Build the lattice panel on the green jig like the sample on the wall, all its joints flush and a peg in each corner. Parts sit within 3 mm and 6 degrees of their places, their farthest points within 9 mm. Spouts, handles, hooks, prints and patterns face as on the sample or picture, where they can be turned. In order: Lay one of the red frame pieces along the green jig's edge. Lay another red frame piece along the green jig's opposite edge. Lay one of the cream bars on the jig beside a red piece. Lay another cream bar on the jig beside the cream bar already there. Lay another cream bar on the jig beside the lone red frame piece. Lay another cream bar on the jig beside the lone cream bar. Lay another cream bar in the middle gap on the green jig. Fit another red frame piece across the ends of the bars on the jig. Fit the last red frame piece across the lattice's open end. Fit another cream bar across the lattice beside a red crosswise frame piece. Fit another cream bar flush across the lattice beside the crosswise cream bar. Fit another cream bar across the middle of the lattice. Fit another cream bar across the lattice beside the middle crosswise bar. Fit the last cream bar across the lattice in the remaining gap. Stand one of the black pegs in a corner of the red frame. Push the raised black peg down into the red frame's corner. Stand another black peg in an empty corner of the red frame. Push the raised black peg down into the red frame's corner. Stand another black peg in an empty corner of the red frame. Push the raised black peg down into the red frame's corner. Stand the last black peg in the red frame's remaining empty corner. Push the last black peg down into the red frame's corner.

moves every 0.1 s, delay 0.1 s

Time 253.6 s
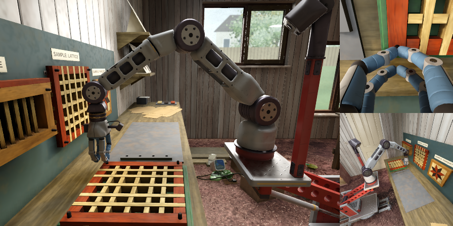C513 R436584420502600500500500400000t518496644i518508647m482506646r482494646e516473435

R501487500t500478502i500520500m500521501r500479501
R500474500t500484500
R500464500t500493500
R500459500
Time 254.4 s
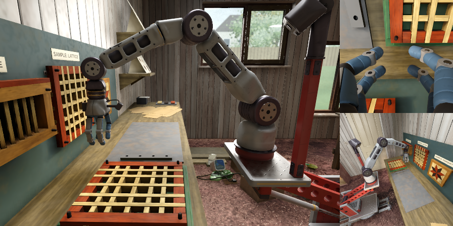C513 R436564420501600500499500400040t518472647i518528647m482528647r482473647e523465436

R500497500
hold
hold
hold
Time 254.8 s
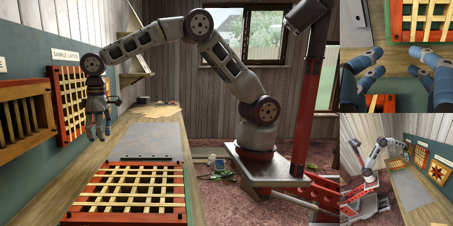C513 R436561420501600500499500400040t518472647i518528647m482528647r482472647e523465437

hold
hold
hold
hold
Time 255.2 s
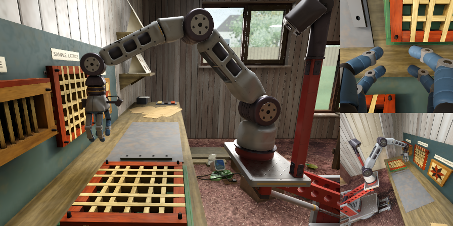C513 R436561420501600500499500400040t518472647i518528647m482528647r482472647e523465437

hold
hold
hold
hold
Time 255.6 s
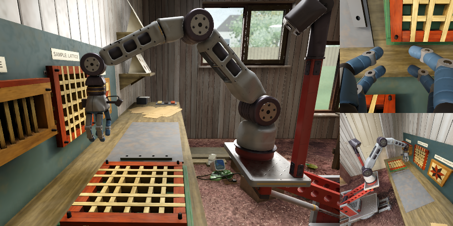C513 R436561420501600500499500400040t518472647i518528647m482528647r482472647e523465437

done
